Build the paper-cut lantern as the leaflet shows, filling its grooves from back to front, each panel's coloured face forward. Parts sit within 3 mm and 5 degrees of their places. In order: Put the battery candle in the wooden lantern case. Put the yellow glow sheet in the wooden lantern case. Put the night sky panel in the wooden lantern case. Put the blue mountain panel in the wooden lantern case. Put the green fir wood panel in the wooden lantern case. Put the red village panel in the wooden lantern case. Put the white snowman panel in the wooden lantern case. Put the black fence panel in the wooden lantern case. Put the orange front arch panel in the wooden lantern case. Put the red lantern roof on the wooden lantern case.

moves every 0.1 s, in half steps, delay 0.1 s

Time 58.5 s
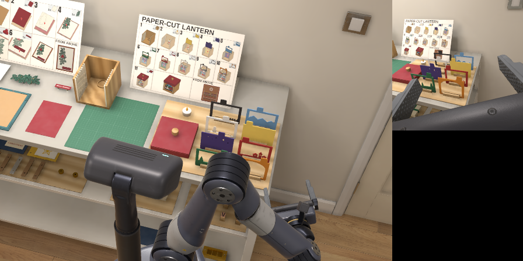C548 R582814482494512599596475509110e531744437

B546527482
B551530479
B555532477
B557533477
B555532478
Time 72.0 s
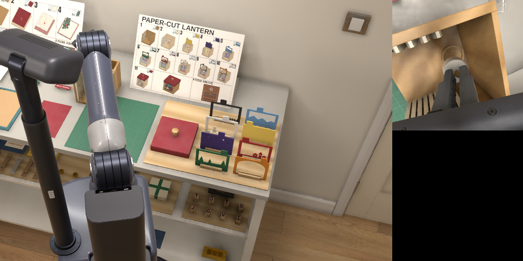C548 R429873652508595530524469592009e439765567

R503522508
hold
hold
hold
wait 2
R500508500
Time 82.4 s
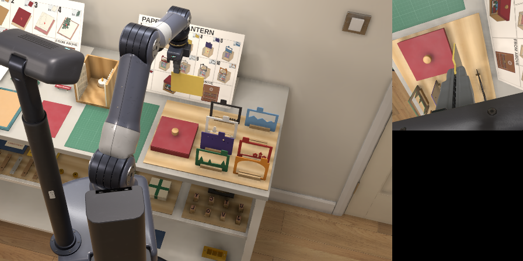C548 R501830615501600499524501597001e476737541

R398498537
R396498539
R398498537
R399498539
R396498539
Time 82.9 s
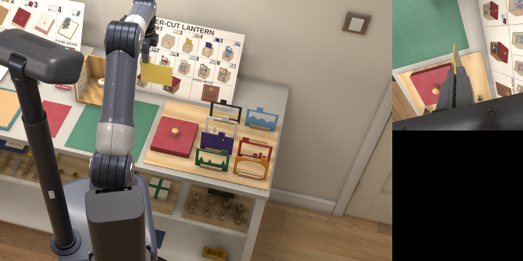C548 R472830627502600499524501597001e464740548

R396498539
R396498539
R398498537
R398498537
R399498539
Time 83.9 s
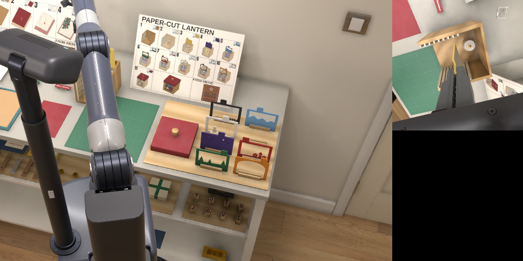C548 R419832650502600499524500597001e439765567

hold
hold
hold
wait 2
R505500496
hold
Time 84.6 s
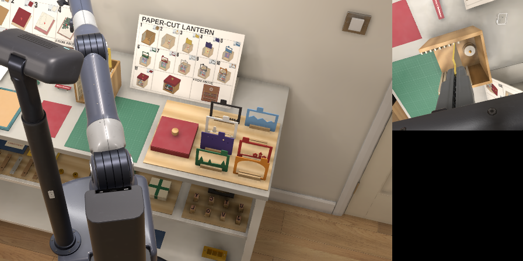C548 R417832651502600500524500597001e437769568

hold
hold
R505508504496502501500
R508518507494504502500
R508524504496502501500
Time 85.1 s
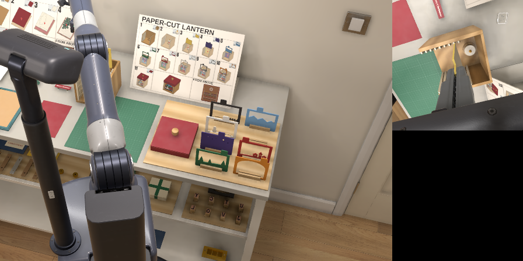C548 R418833651502600499525501597001e437771569

R504522499
R503530498
R503544498
R503558498
R502568499
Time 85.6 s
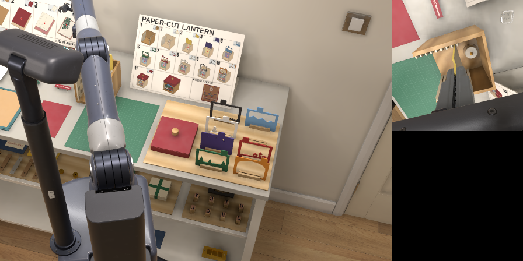C548 R419842652501600496526503597001e437775571

R502574499
R503570500
R503560500
R503542500
R503530500
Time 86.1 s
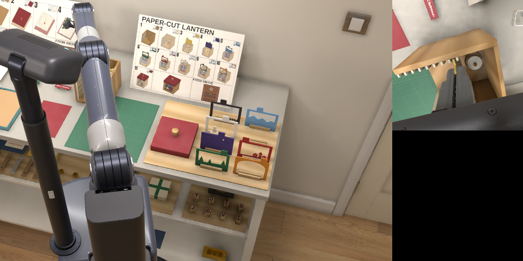C548 R418860652501600496525504597001e437780573

R503520500
R503510500
hold
hold
R503502500500500500515
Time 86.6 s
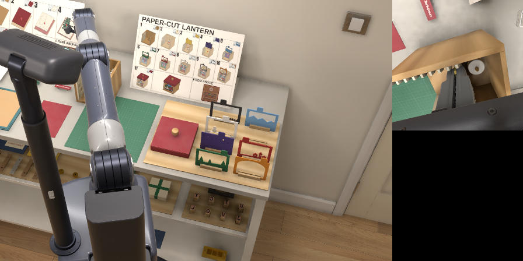C548 R419865651501600496526503597001e437782574

hold
hold
hold
R500482497
R500460497
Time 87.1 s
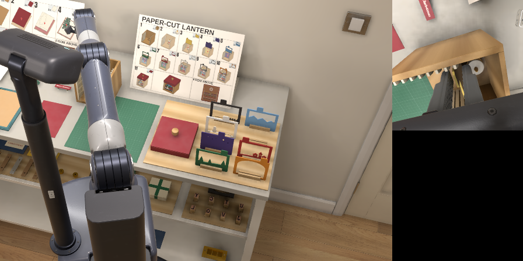C548 R419865652501600496526504597016e437783574

R513442490
R534434479
R557448466
R576476452
R589494445502500499500
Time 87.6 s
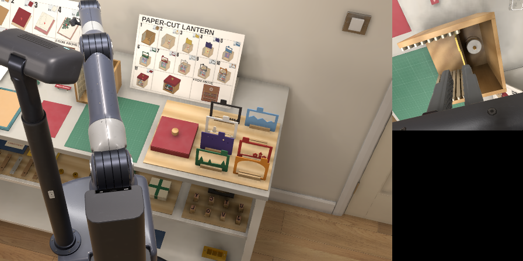C548 R427852646501600496525503597016e441769569

R593498444
R590500444500500500500
R590500444
R592500445500500500500
R592500445
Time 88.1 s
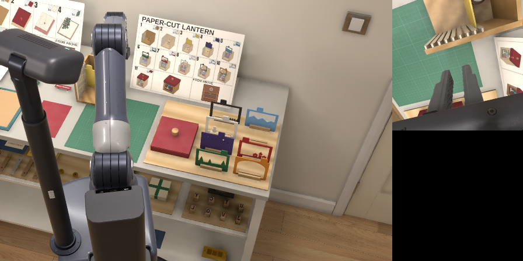C548 R452852631501600497525503597016e453752559

R592500443
R590500444
R592500443
R590500444
R590500447502500499500
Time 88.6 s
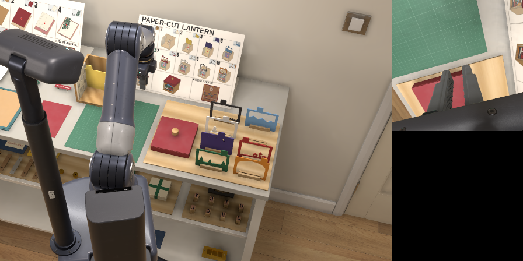C548 R476852615500600497525503597016e465743550

R592502445
R592500443
R590500444
R589500445
R592500445
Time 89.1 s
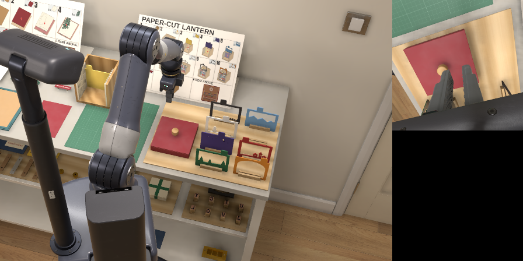C548 R500853600500600498525502597016e476738542

R592500445500498500500
R592502445
R589502445
R587502446500500497500
R590506447
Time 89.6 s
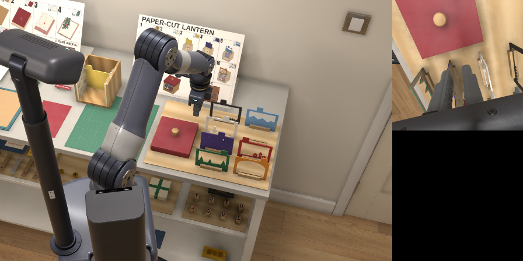C548 R525853584500600498524502597016e487737535

R587510446
R578512453
R557510466
R534508479
R513502490
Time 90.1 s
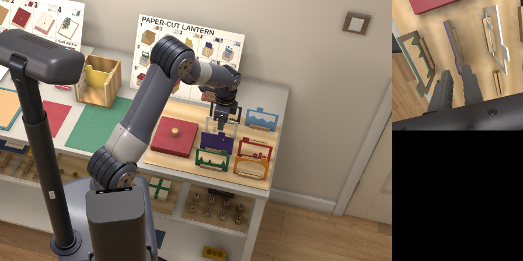C548 R544856572500600498524502597016e498739530

hold
hold
hold
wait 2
R497500500
R496500501
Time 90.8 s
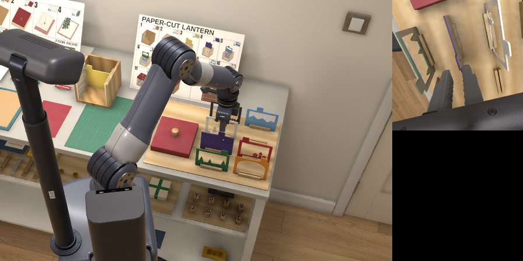C548 R545856571500600498524502597016e499740530

hold
hold
hold
R499516498
R500534500
R500538500
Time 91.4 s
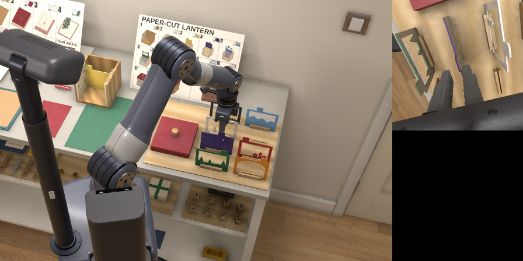C548 R545858571500600498524502597016e499740530

R500528500
R499522498
R499520498
R499512498
hold
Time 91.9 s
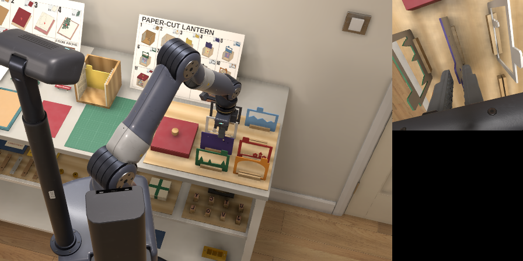C548 R545866571500600498524502597016e503744533

hold
R499498498500500500484
hold
R500500500
hold
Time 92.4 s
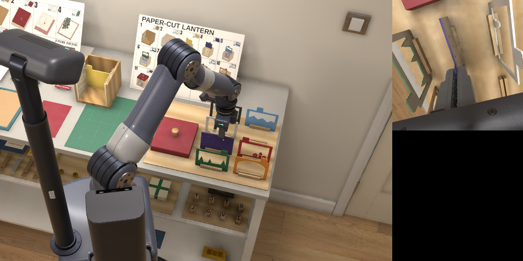C548 R545866571500600498524502597002e503744533

hold
R499500498
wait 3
R497476500
R491450504500498500500
R468436517
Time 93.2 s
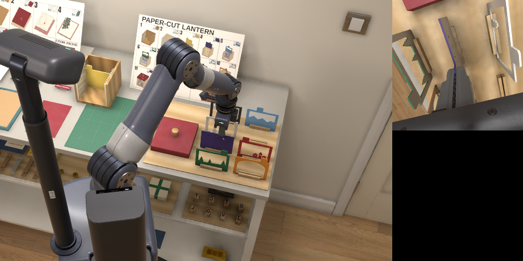C548 R545863572500600498524502597001e502743533

R444434532
R430434540
R427436543
R425440544
R422444547
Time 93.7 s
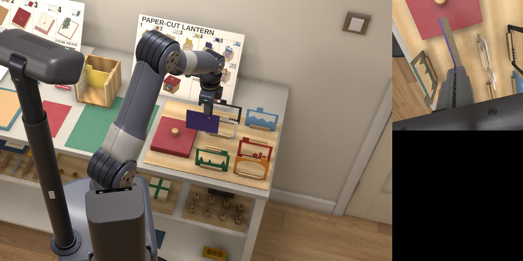C548 R529845582501600498523502597001e489735530

R421452548
R418458550
R416464551500500503500
R414468553
R413476551
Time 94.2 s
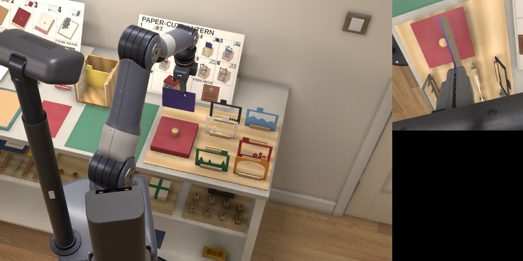C548 R507833597501600498523502597001e477731531

R410482553500502500500
R410490553
R410494556
R410498553500500503500
R410498553
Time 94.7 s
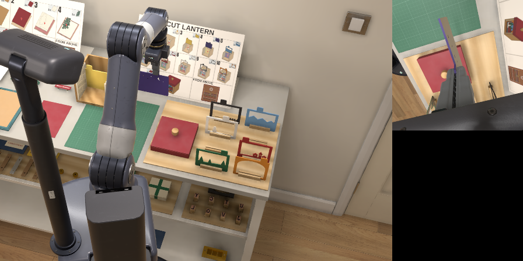C548 R483830613501600498524502597001e468734537

R411498555
R413498554500502500500
R410498553
R412498552
R413498554498500501500
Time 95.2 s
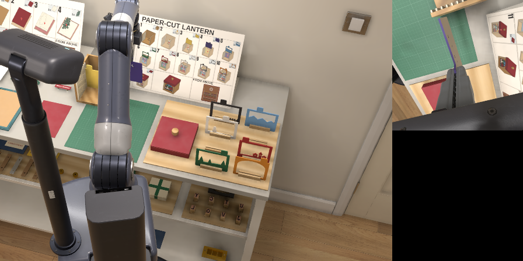C548 R458830628501600497526503597001e458741549

R410498556
R411502555
R415506550
R432508539
R453506528
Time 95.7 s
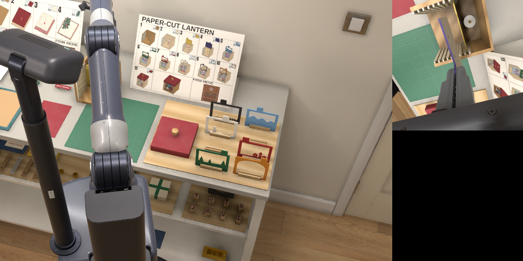C548 R435831644501600496526504597001e447756562

R478504514
hold
hold
hold
R502498499
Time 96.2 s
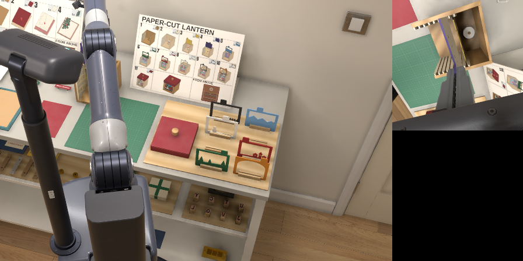C548 R431832647501600497526503597001e444761565

hold
R502504496
R501514494
R501522494
R502522496
R503528498
R500538497500502500500
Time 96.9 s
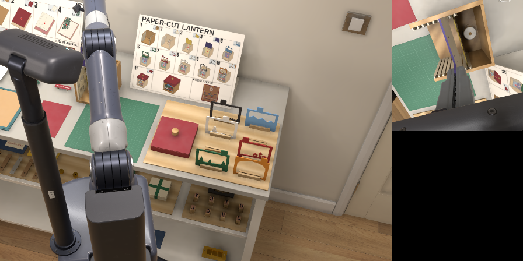C548 R431836646501600497526503597001e444762566

R500552497
R500564497
R502570496
R501572494
R500562497
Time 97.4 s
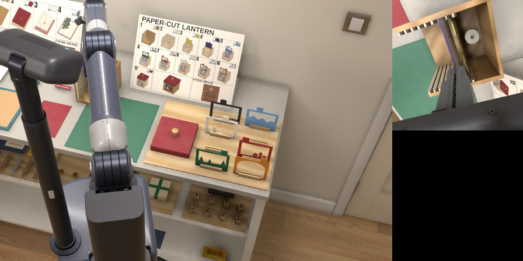C548 R431852646501600496526503596001e443766568

R500548497
R500530497
R502522499
R502514499
hold
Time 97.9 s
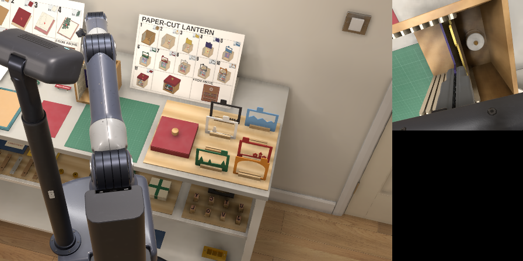C548 R430864645501600496526503596001e443771571

hold
R502500499500500500515
hold
hold
hold
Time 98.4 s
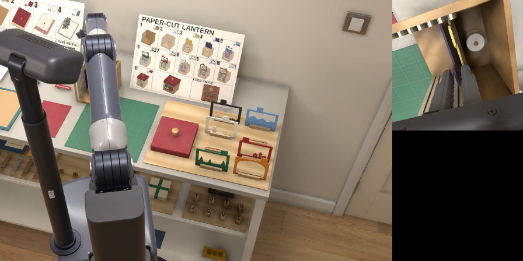C548 R430865646501600496526503596016e443771571

R503484498
R502460499
R516440495
R543434490
R572450483
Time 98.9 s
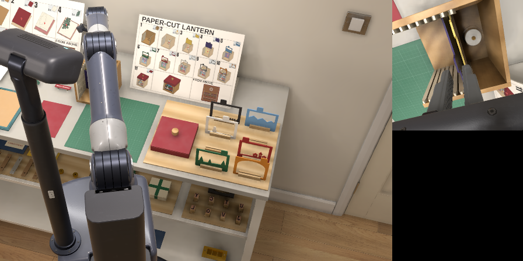C548 R433856645501600496526503596016e444767569

R593476477
R605496473502500499500
R609500472
R608500470
R608502470500498500500
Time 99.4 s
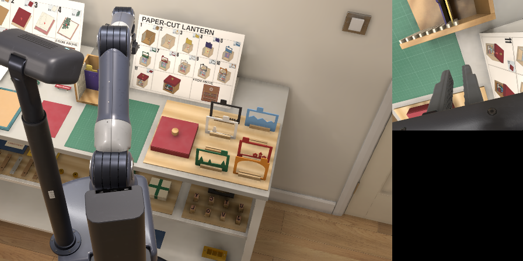C548 R459851638501600497526503597016e456756563

R605500473
R606500474
R608500473
R607500472
R604500471502500499500
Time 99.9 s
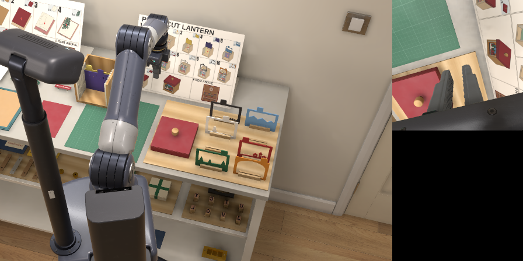C548 R488852630501600497525503597016e470752559

R605500473
R607500472
R607500472500500500500
R605500473
R605502473502498499500
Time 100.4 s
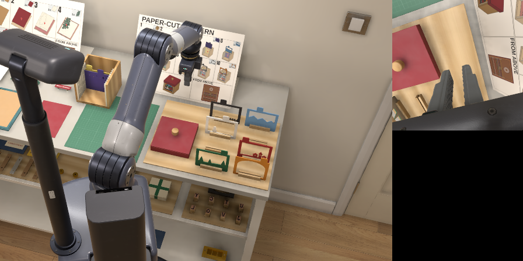C548 R517852622500600498525502597016e484753555

R605502473
R605500473
R607500472
R608500473
R605500473
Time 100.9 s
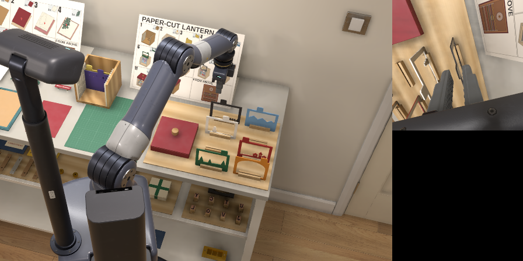C548 R546853614500600498524502597016e499758552

R607502472
R606504474
R606510474502498499500
R590512477
R567510482
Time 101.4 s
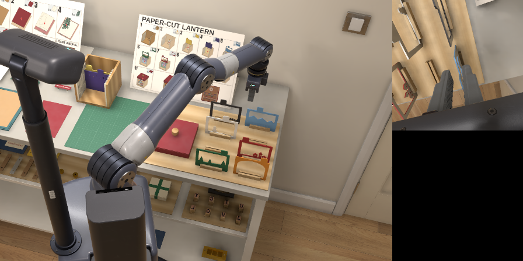C548 R575855606500600498524502597016e515771550

R539506488
R515502493
R503498498
hold
hold
R498518497500502500500
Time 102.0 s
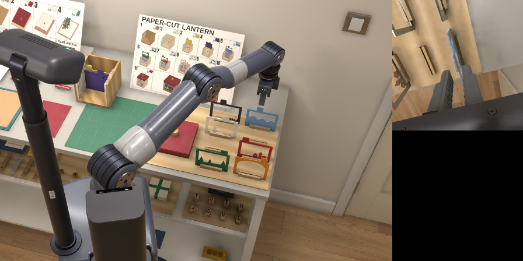C548 R582856604500600498524501597016e520780549

R498534494
R498538494
R498528497
R498524497
R499520498
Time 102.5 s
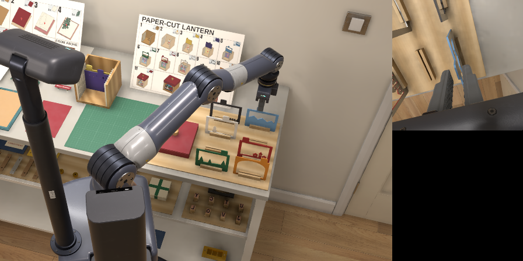C548 R582864603500600498524502597016e521782549

R499510498
hold
hold
R499498498500500500484
hold
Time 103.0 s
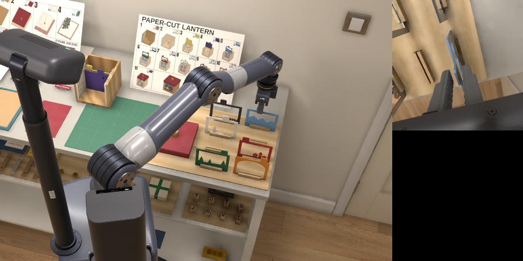C548 R582867603500600498524502597016e521783550

hold
hold
hold
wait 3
R498496497
hold
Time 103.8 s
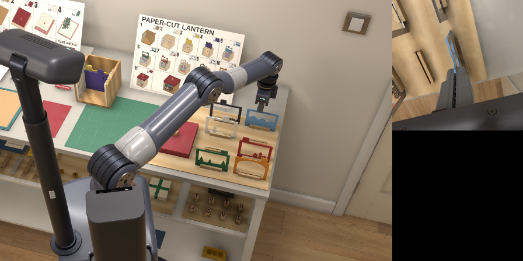C548 R582867603500600498524502597001e521783550

hold
hold
R499472498
R499442498
R498414497
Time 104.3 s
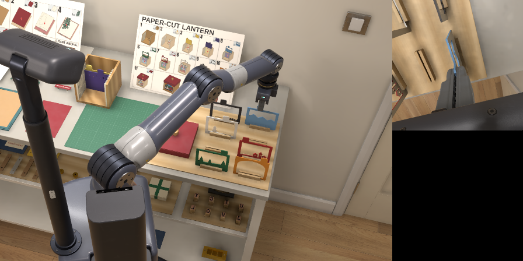C548 R582863603500600498524502597001e521782549

R496400498
R486392501
R471398505
R443412511
R417440516
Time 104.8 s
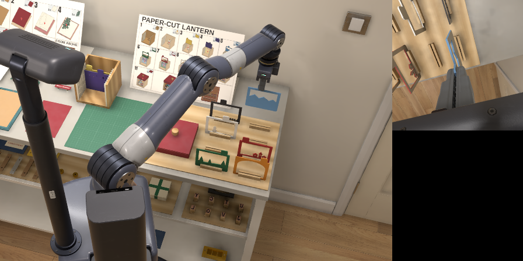C548 R578836604500600499525501597001e517771547

R400466521
R393486524
R390496524
R393498521
R390498524
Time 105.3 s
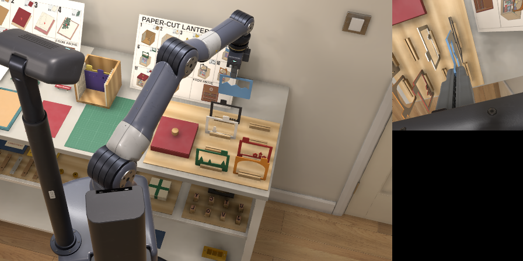C548 R551830611501600498524502597001e501754546

R390498524498502501500
R391498522
R391498522
R394498523
R394498523
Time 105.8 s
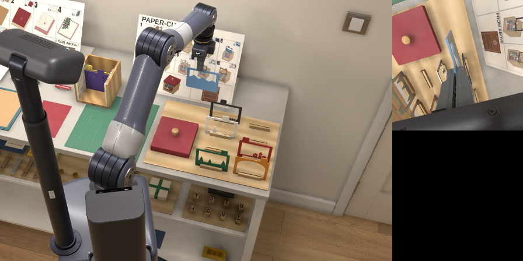C548 R522830619501600498525502597001e486746547

R391498522
R391498522
R390498524498500501500
R393496524
R393498524
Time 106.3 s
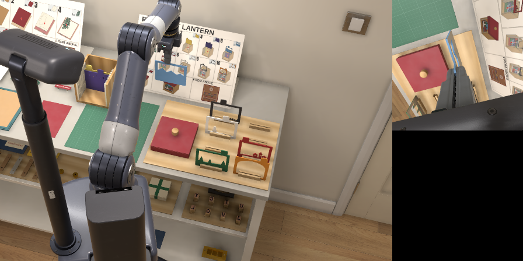C548 R492830627501600497525503597001e473744550

R391498522
R394498523
R393498524
R391498522498500501500
R391498522
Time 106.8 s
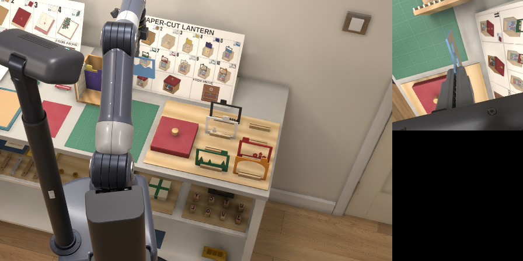C548 R463830635501600497525503597001e461746554

R394498523
R394498523
R394502523
R400506523
R421506518
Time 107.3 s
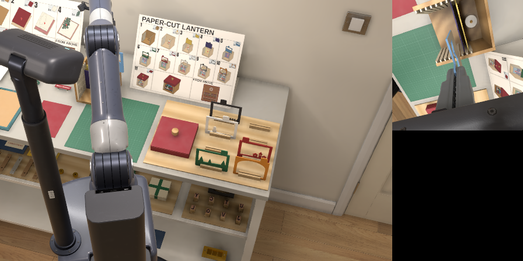C548 R434830642501600497525503597001e447754561

R443506511
R471504505
hold
hold
hold
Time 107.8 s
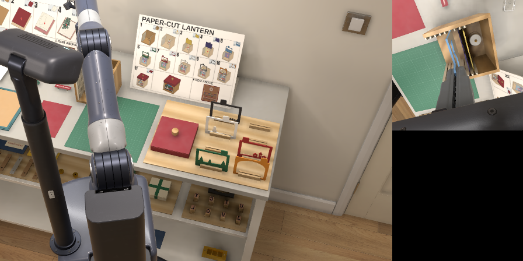C548 R423832645501600497526503597001e440761564

hold
hold
R504498499
hold
R504498499
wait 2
R503510498
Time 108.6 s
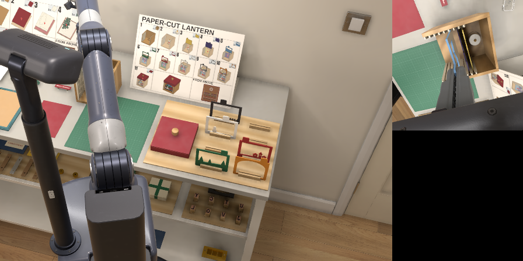C548 R424832645501600497525503597001e441761564

R505522496498500501500
R505524496
R503522498500502500500
R500532497
R502550496
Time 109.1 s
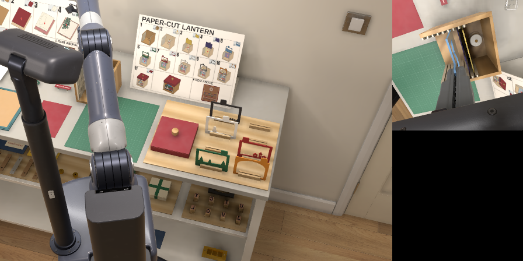C548 R424836645500600496526503597001e441762565

R503560498
R502566496
R502572496
R502570496
R502556496
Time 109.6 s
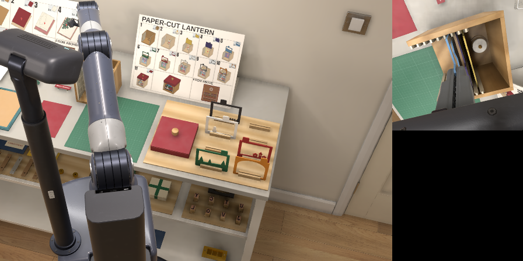C548 R424854645500600496526503597001e440767568

R502540496
R503528498
R503518498
R503508498
hold
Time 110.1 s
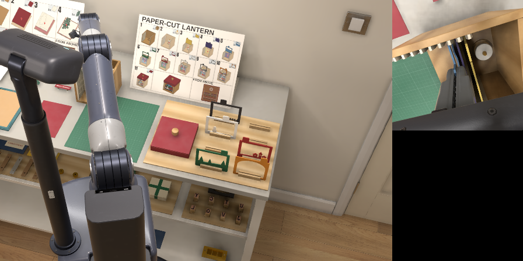C548 R424865644501600496526504597001e440771570

hold
R502500499500500500515
hold
hold
hold
